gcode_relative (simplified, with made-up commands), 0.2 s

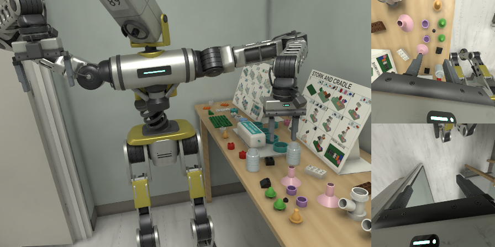R 270 -299 414, 0 0 -100, 0 100 0, 110. L 372 346 196, 0 -1 -100, -27 -96 1, 52. Base. Camera 1074 -31 552, -93 12 -36, 16 98 -9

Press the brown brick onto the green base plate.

T2 G91 G1 X12.0 Y44.0 Z-23.9 A0.1 B-0.1 C19.9 S52.0
